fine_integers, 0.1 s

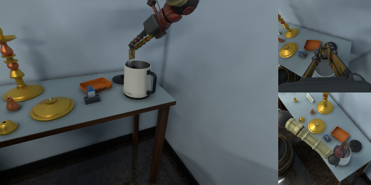R 875 -127 251, 26 74 -62, 94 -34 0, 17. Camera 250 -403 396, 80 31 -51, 38 -92 4
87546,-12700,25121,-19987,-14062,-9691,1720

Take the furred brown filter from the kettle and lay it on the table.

87589,-12738,25369,-19977,-14063,-9708,944
